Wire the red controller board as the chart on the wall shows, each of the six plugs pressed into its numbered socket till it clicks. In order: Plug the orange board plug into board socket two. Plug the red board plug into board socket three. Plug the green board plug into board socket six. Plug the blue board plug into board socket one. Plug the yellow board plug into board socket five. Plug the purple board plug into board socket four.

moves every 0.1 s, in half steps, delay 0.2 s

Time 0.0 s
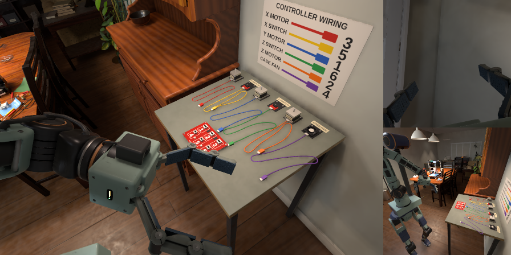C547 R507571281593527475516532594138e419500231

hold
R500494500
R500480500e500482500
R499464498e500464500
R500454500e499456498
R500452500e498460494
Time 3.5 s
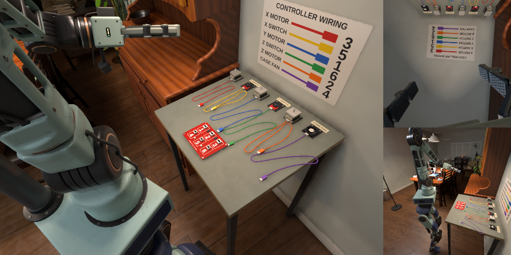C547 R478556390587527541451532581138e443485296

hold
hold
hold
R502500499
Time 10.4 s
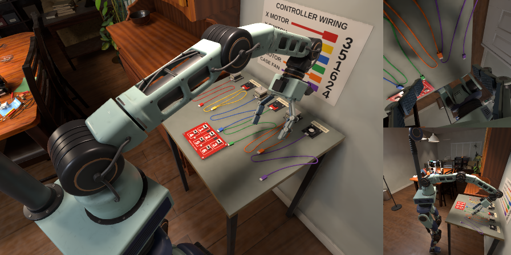C547 R551645376459578452548475416110e513559362

R503534503502498499460
R501530504500498500460
R501530502500498500461
R501526502
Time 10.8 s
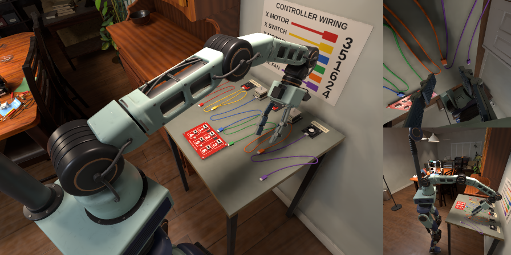C547 R551652377459578452549475417052e513564363

R500518500
hold
R500502500
hold
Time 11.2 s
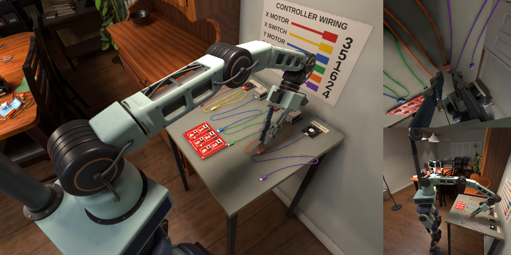C547 R551657377459578452550475417021e513570363

hold
hold
R495508491
R489518483502498499500
R492522484
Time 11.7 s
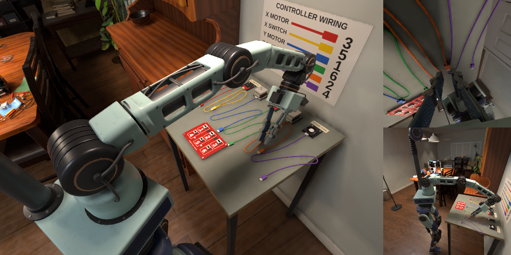C547 R551657377459578452550475417021e513569363

R494520489
R497518492
R498512494
R499506496502500499500
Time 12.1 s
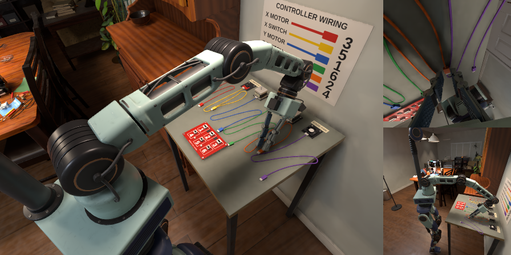C547 R549662374460578452550476417021e513566363

hold
hold
hold
R500500500500500500479
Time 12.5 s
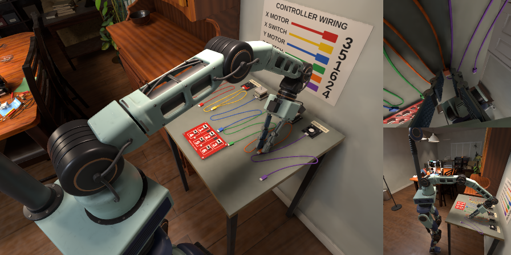C547 R549663373460579453550476417021e513566363

hold
hold
hold
hold
hold
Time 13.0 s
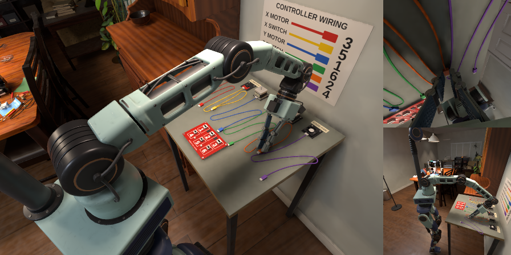C547 R549663373460579453550476417014e513566363

hold
hold
R496488501502498495500
R492476503509498488500
R481468507515498482500
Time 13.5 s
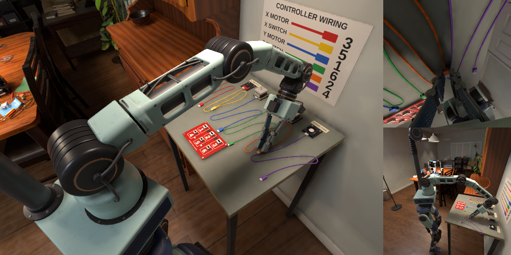C547 R549663373460579453550476417014e513566363

R471466508519496476500
R462466513521496471500
R453468517523496470500
R447474519522496473500
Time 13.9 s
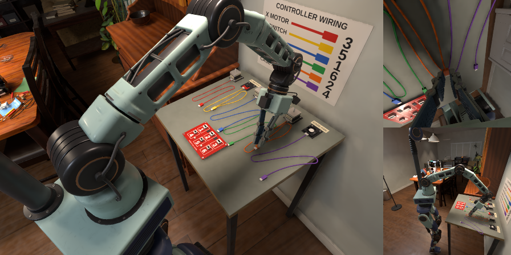C547 R545656375475589463549478416014e507543362

R444478520522496473500
R442484521522496473500
R440486522522496473500
R440490523521498471500
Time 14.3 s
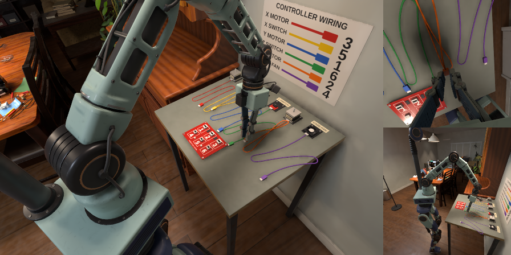C547 R533650380497598479547483414014e491519359

R444494522521498471500
R446496521521496471500
R448498521521496471500
R451502518521496471500
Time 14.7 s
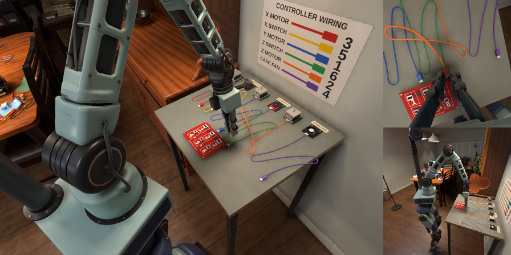C547 R520648385519598497546488412014e473506357

R455504516520496472500
R462506518520496472500
R469508520521498471500
R471508521523496468500
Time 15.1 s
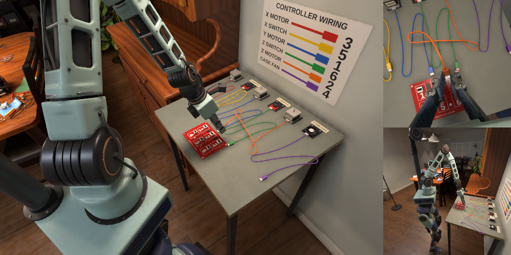C547 R509649389539591513547493412014e449505364

R473510520523496468500
R478512516523496468500
R481514511523496468500
R482516496521496471500e391616511
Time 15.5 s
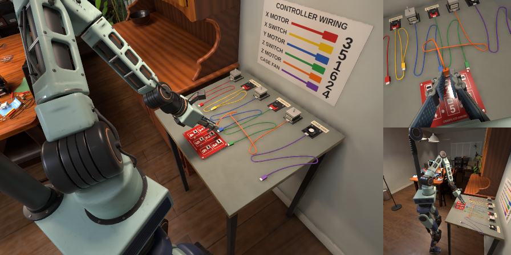C547 R502651394557577529548498412014e420519374

R483516476520496474500
R490516478516496479500
R496520489509498488500
R497518499502500495500
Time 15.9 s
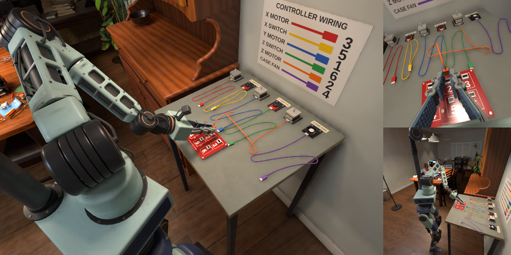C547 R498654392569560541550501414014e396544377

R498510501
R499504498
hold
hold
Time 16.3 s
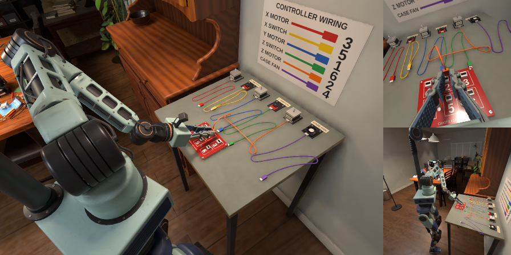C547 R497657391572554544551501414014e389555377

hold
R493502509500506500500
R487504517498510501500
R488504513498508501500
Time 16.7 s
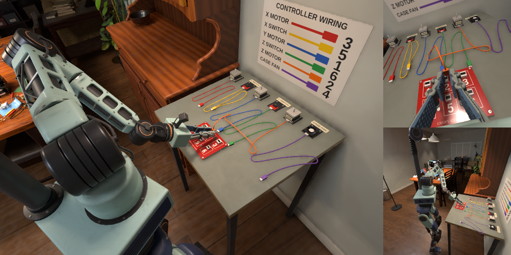C547 R497657391572554543550501414014e390555377

R495506504
R500506500
R500506500
R498506501
